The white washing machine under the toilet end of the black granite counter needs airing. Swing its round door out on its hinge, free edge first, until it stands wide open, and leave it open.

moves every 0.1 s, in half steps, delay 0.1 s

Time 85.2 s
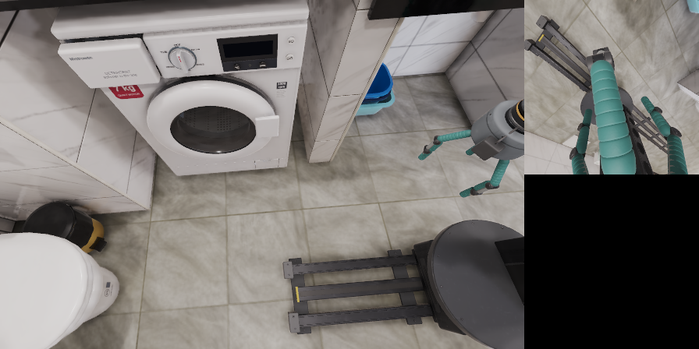C566 R615643318499600500489499599128e644520304

hold
B502500497
B507500490
B514500481
B521500471
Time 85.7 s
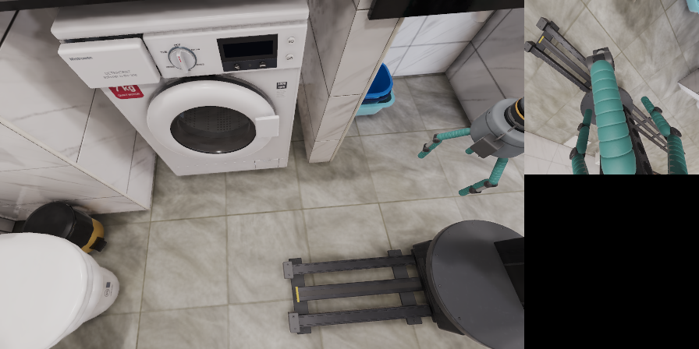C566 R614643320499600500492499600128e643520306

B528500461
B535501452
B542503445
B547505439
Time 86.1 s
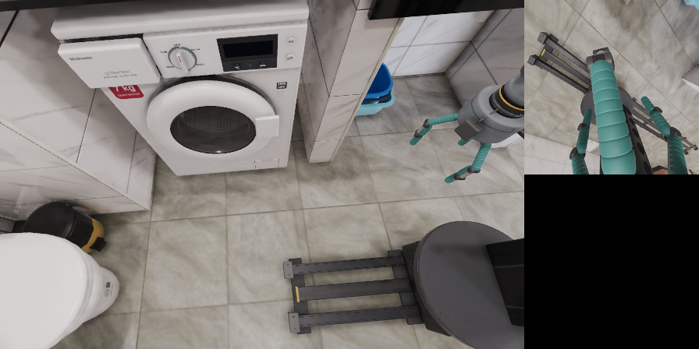C566 R609643330499600500506500600128e636520312

B552508433
B555511428
B558515424
B559519421
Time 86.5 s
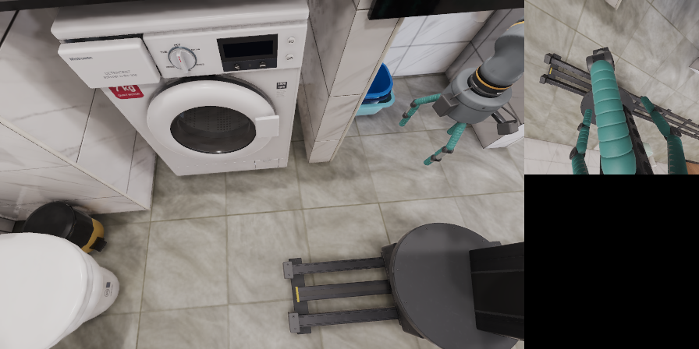C566 R603643342499600500528500596128e625520318

B560523420
B557526421
B555529421
B551532424
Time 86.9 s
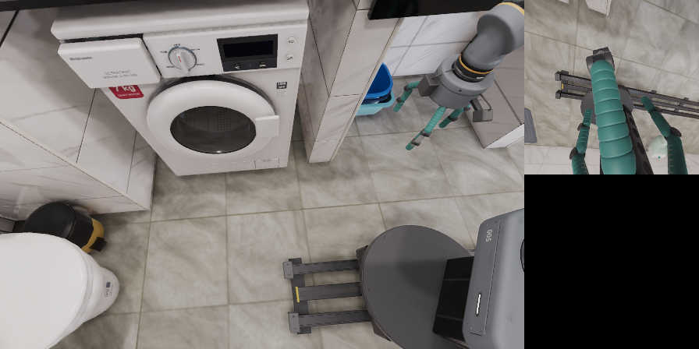C566 R599643350500600500550500586128e615520322

B547533427
B541533432
B534531439
B530529445
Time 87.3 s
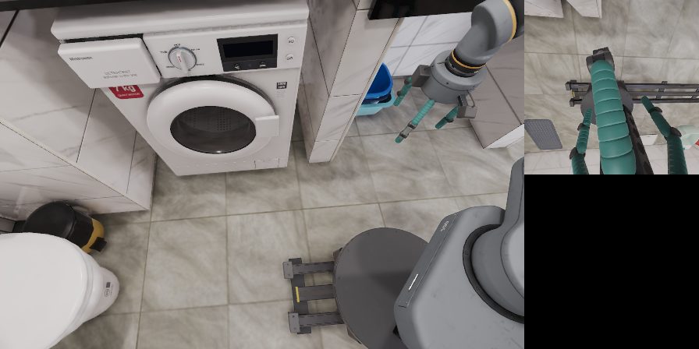C566 R598643352500600501567500574128e607520322

B524525453
B518521461
B513517470
B509512480
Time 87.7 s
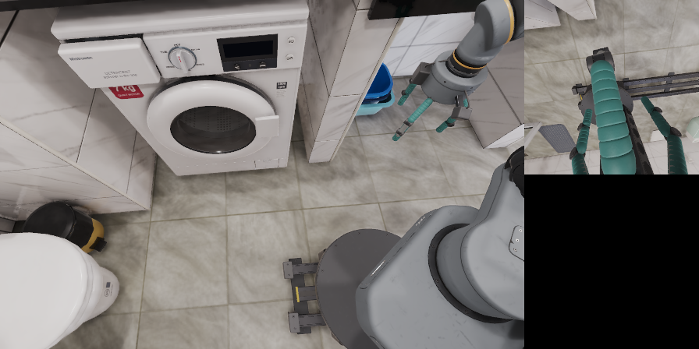C566 R598643352500600501576500565128e604520320

B504506490
hold
hold
hold
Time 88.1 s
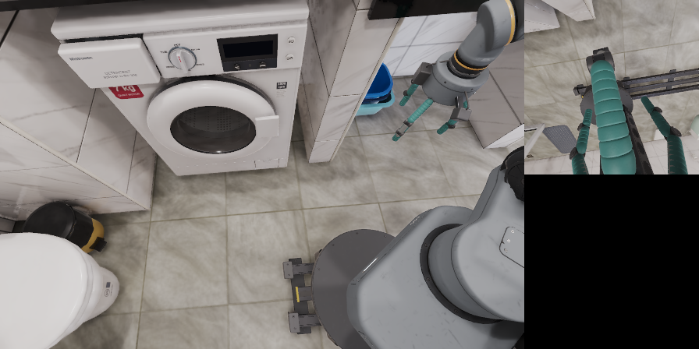C566 R598643352500600501577500564128e603520320

hold
R483502501495502509460
R463504506490502520460
R447504510488502528460
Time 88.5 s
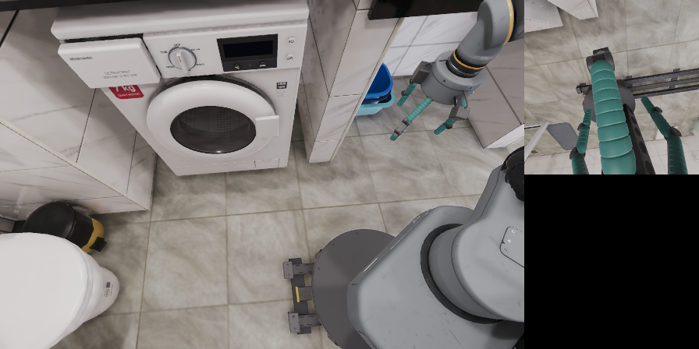C566 R594643352493600497577507563124e604521322

R435506510487504532460
R425508514486504533460
R420508517488504536460
R416508517489506538460
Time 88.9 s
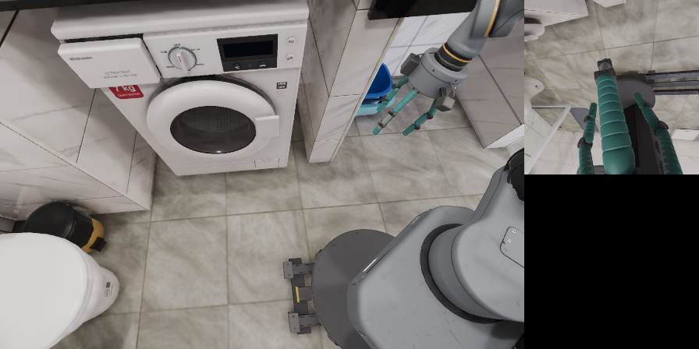C566 R578645355469594487574532559090e605528331

R415510519491506537460
R408516524493506538460
R402518524496508536468
R397520527500508535500
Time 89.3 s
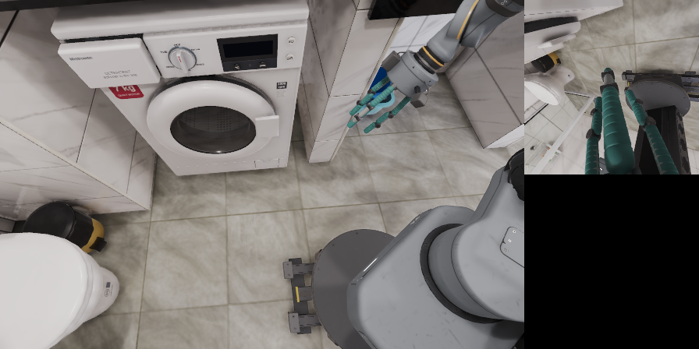C566 R559648359445582483565555553054e603538341

R396524530505510535500
R397528531508510531500
R399528531509510527500
R399530533512512524500
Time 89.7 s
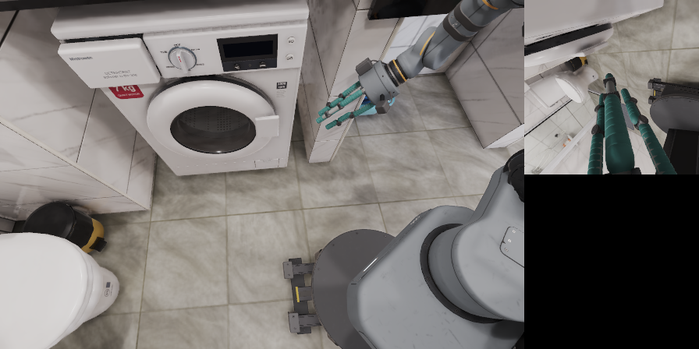C566 R536653365427567489554567551040e596551349

R403534535515514521500
R421530529516512517500
R441524523513508512500
R468512512509506507500e484526491
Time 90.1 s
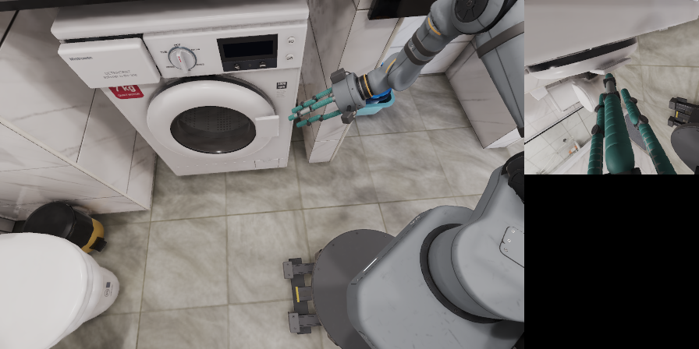C566 R518659372418558501549569554040e586563352

Re494504492
hold
hold
R479508508
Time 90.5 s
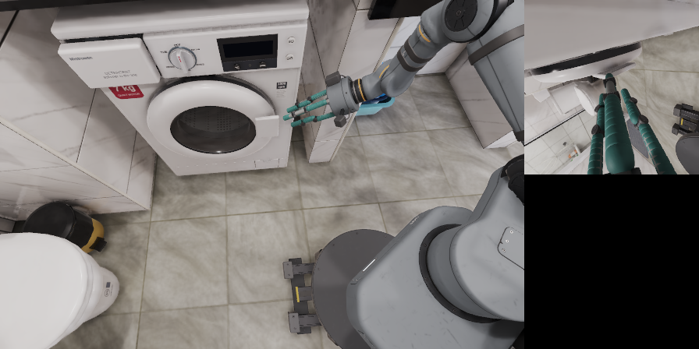C566 R517660372418557503549568554040e586563351

R461518514
R458524509
R468520503
R476516504
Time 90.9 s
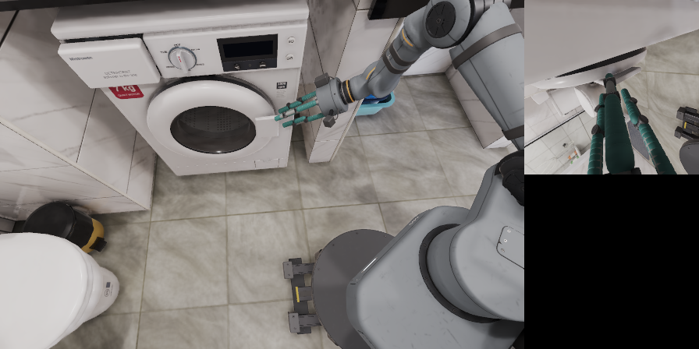C566 R509664374418557503549568554040e579568353

R481514501
R489506501
hold
R500500500
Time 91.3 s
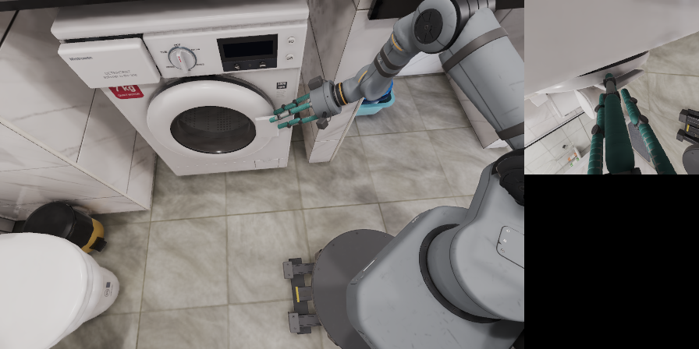C566 R506665374418557503549568554040e577570353

R501502498501500498460
hold
hold
hold
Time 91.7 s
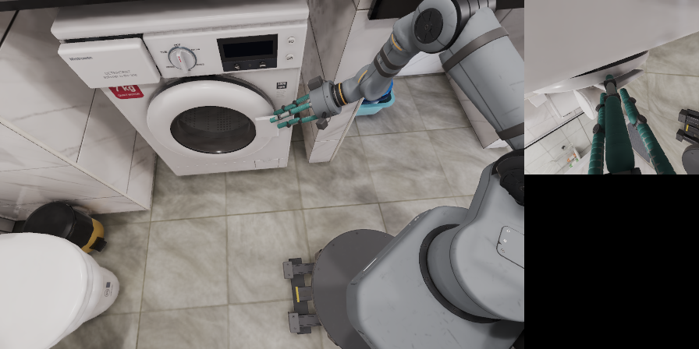C566 R506666374418557503550568554027e577569353

hold
hold
hold
hold
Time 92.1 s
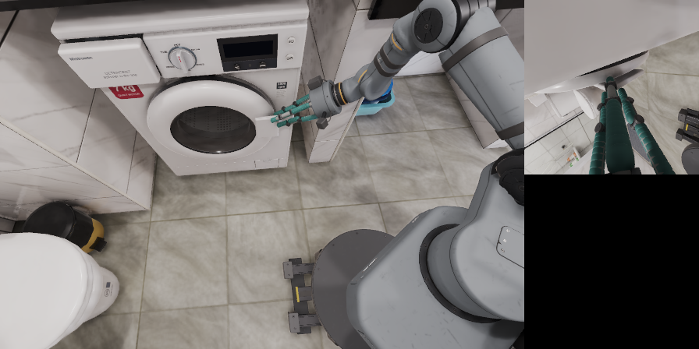C566 R506666374418557502549568554026e577569353

hold
hold
R500500494502504501500
R500500485
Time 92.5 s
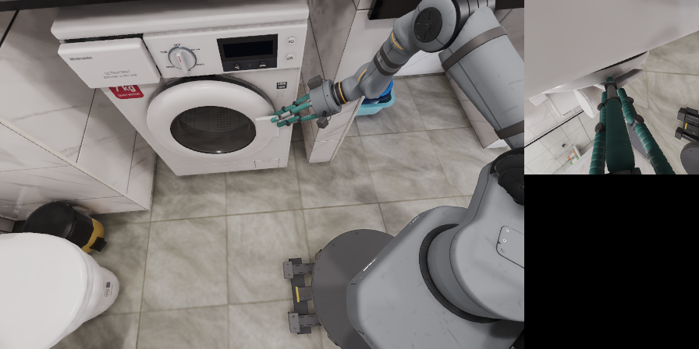C566 R506666374418558501549568554025e577569353

R499500473
R501500461502506501500
R499500444
R498500429502504501515
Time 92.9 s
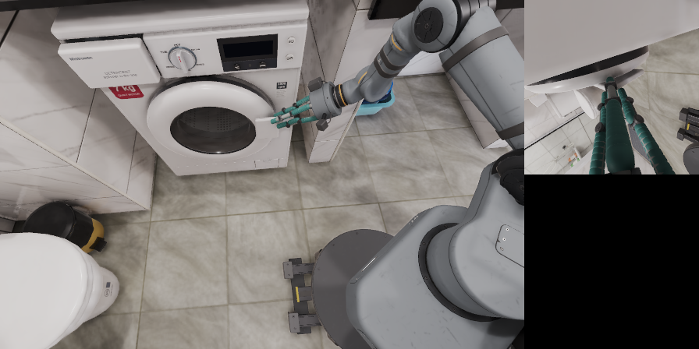C566 R506666367418557501549569553024e575568351

R497500445506508500500
R494500434502506499500
R489500422502504499500
R486500419502504499500
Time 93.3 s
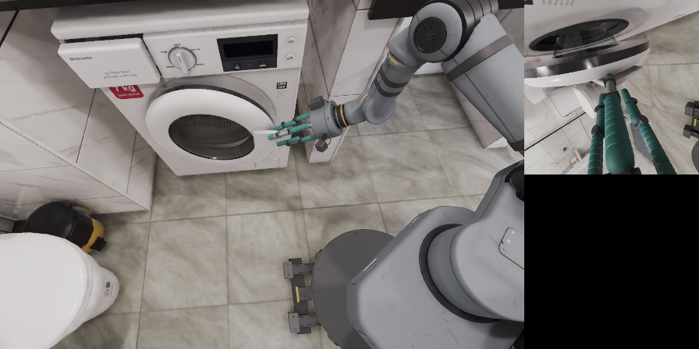C566 R505665353418557507552568552040e570566342

R486502425500504500500
R487502438
R491500466498502499500
hold
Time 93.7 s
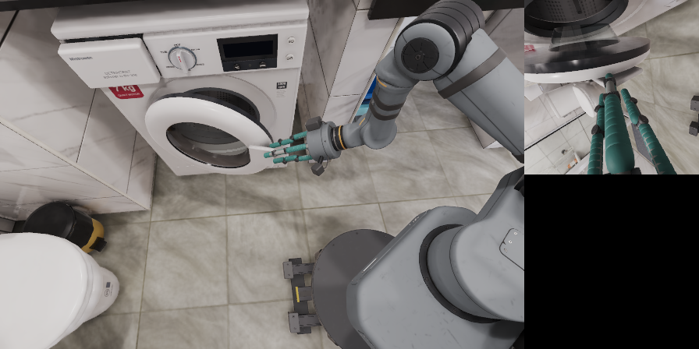C566 R502666340419557510554568550040e563565333

hold
hold
R517494499
R535488502
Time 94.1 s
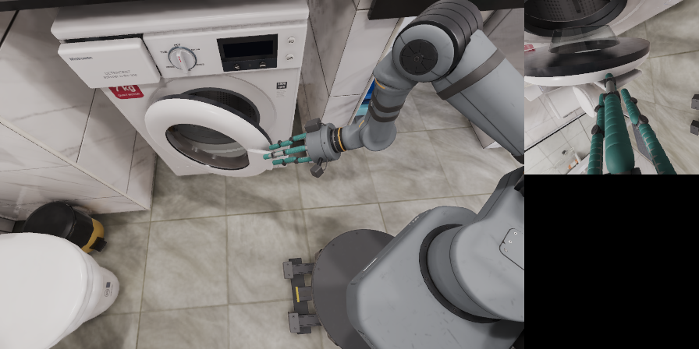C566 R503665340419558510554568550040e564565334

R545484523498498499500
R543486548e566484531
R528494568496498499500e557494535
R508500575496498499500
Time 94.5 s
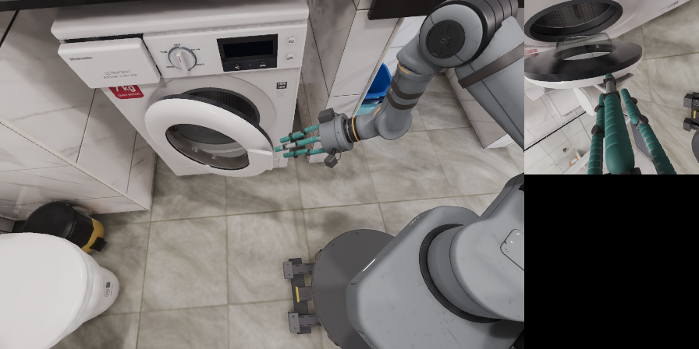C566 R512662349419558508554568550040e575562339

R485508575496498499500
R467514565496498499500
R450518550497498497500
R440520535497498497500
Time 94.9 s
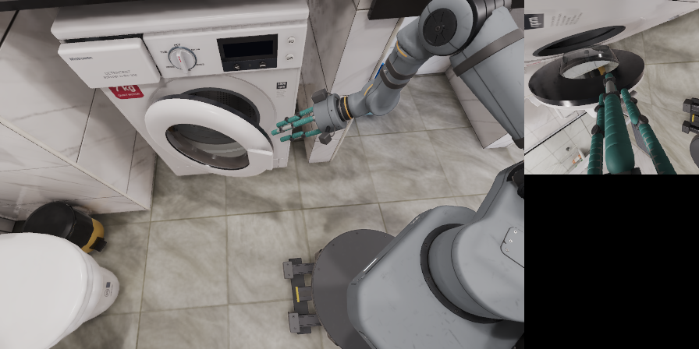C566 R505665363419559504553569549040e573566347

R445516511
R459512492498500499500
R476506474
R488502461500498500500
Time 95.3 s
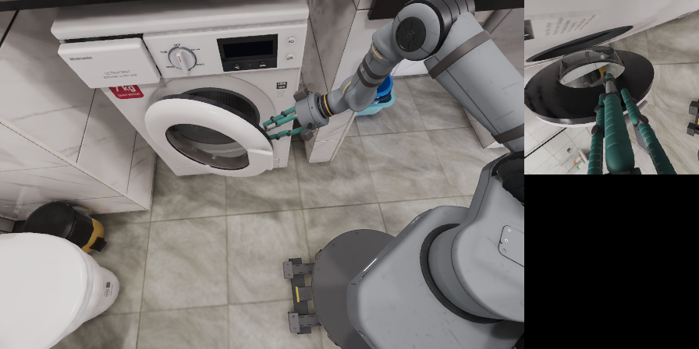C566 R496668363420560502553570548040e566569347

R491500445499496502500
R487500436501494504500
R481500422501492504500
R476500416499492504500
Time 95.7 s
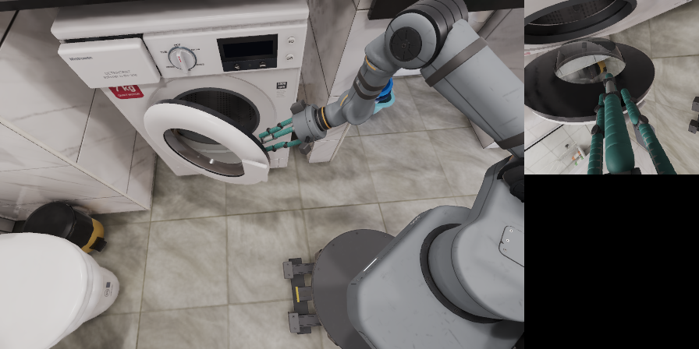C566 R493668349418558499550571550040e561569341

R469500412498492506500
R466500415500492506500
R462502416500490506500
R457500419498490506500
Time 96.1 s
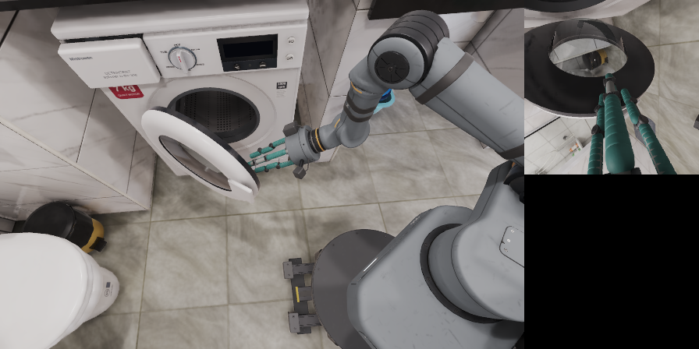C566 R486668330416554495544573553040e552570332

R453500418499490504500
R450500421499490504500
R444502426498492506500
R439500429498492506500
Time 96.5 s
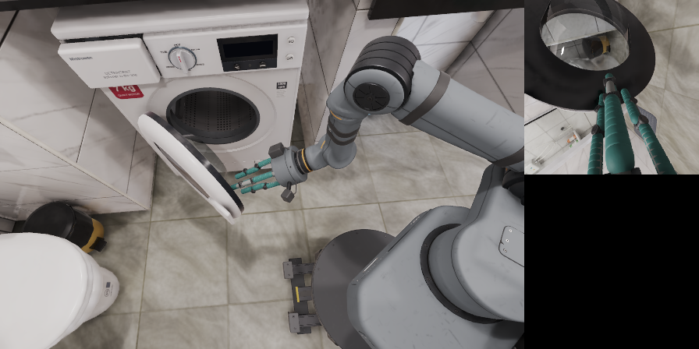C566 R474668313415551488538575554040e541573320

R435500429498492506500
R434500433500492506500
R429500436501492504500
R426500439499492504500
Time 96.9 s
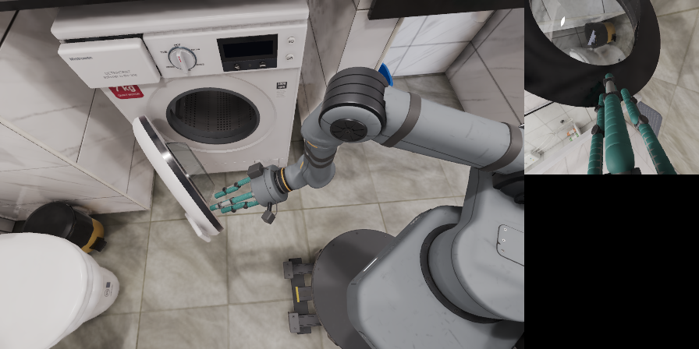C566 R460668298414547483531577556040e530576309

R422500444498492506500
R421500450498492506500
R416500453498492506500
R415502457499492504500
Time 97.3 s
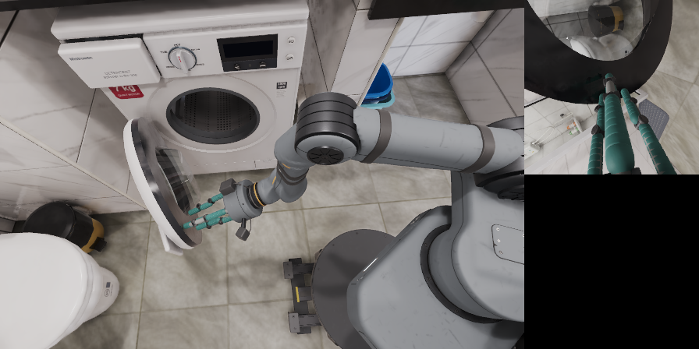C566 R442668286413544476524579557040e520580302

R410500464501494504500
R409500468500494506500
R408500472498494506500
R409500478499494504500
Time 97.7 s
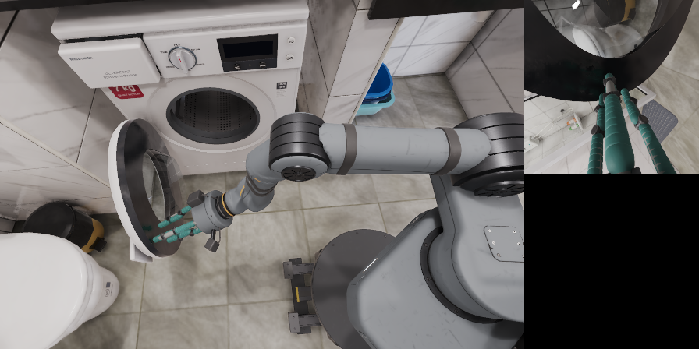C566 R422669277413540471518580557040e510586299

R409500484499492504500
R412500489498492506500
R421500494498494506500
R432500497499496504500
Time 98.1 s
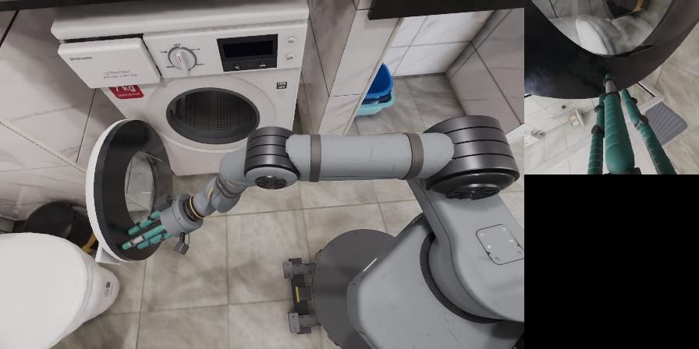C566 R403669274414536465511582557040e500594299

R443500502499496502500
R453500505499498502500
R465500505499498502500
R478500504
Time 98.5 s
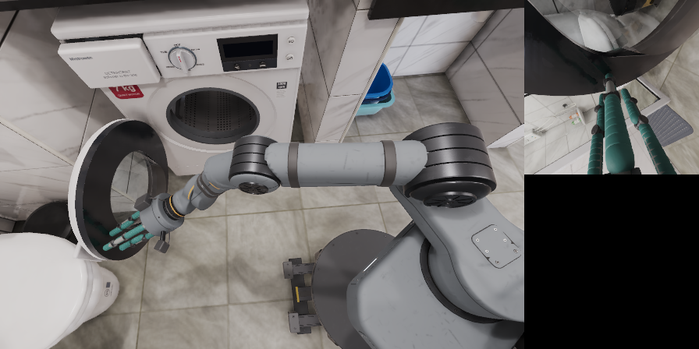C566 R392669273414534462508582556040e494599299

R488500505
hold
hold
hold
R521492498499500502540
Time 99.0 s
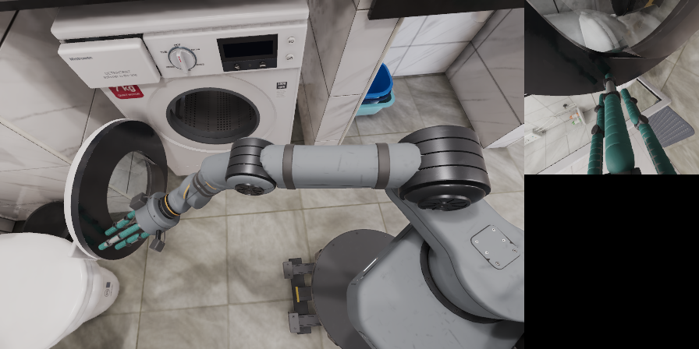C566 R391669274414534462508582557040e493600299

R547484495499500502540
R568474495500500500540
R578472489500500500540
R582470488500498500540
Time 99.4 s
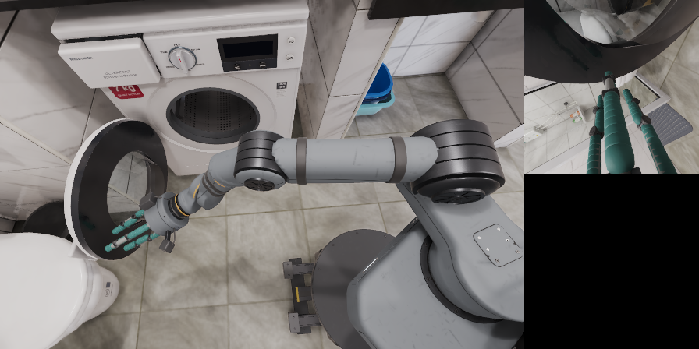C566 R402664273414534462508582557057e501591299

R584470489500498500540
R577472493500498500540
R565476492500498500540
R550482493498498499540e537476500
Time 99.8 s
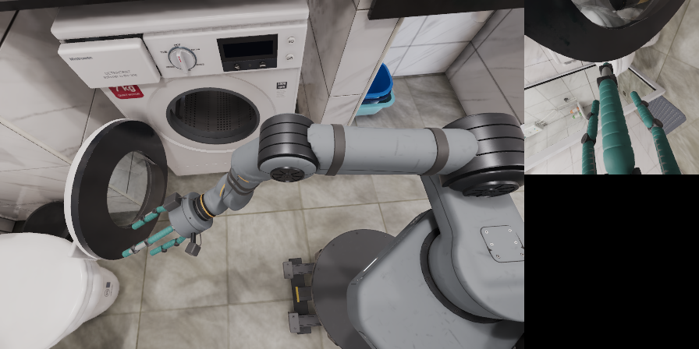C566 R419658271414534463508582557093e511581298

R535488493
R520494497
hold
hold
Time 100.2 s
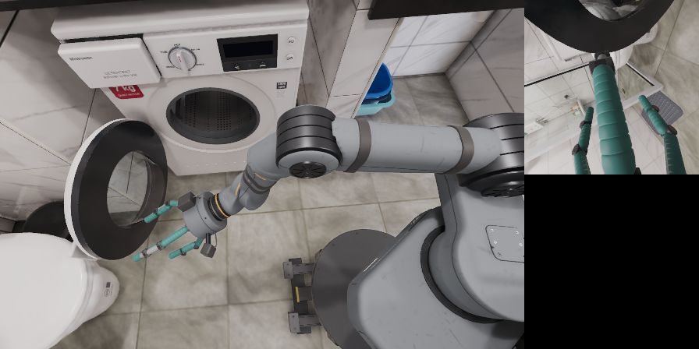C566 R426656270414534462508582557128e515579298

hold
hold
hold
hold
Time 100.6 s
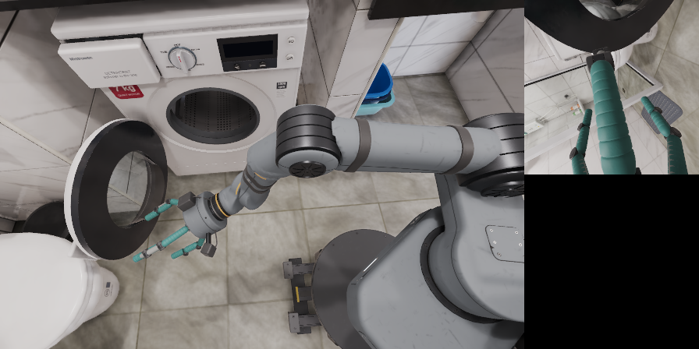C566 R426656270414534462507582556128e515579298

hold
hold
hold
hold
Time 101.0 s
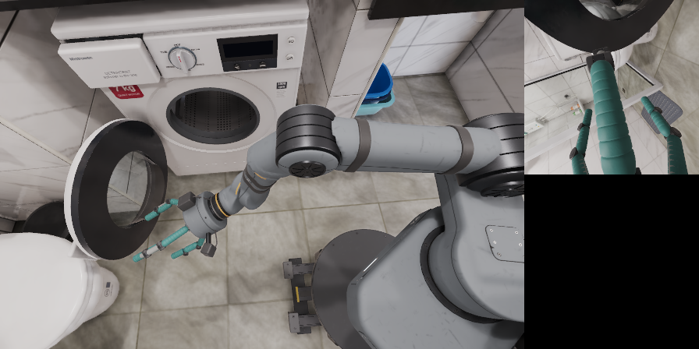C566 R426656270414534462507582556128e515579298

done
